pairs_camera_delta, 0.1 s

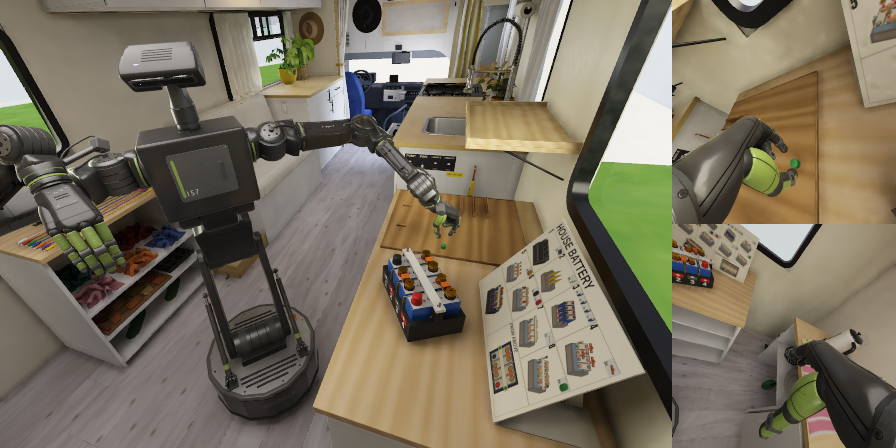R -443 53 588, 6 83 56, 75 33 -57, 96, tips 15 -12 123, 21 106 124, 4 106 125, -13 107 122, -28 104 102. L 373 34 1045, 6 82 57, -98 16 -14, 15, tips 15 -26 124, 15 -69 125, 6 -43 73, -10 -40 66, -22 -39 59. Base. Camera 726, -7 -83 -56

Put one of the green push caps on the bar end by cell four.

R: position x=+0 y=+0 z=+0 thumb thumb_x=+0 thumb_y=+0 thumb_z=+0 | L: position x=+12 y=-1 z=+22 rotation rx=+0.1 ry=+0.1 rz=-0.6 grip=+4 thumb thumb_x=+0 thumb_y=+3 thumb_z=+1 index index_x=+0 index_y=-2 index_z=+1 middle middle_x=+0 middle_y=-1 middle_z=+0 ring ring_x=+0 ring_y=+0 ring_z=+1 little little_x=+1 little_y=+0 little_z=+0 | base forward=+0 left=+0 turn_left=+0.0
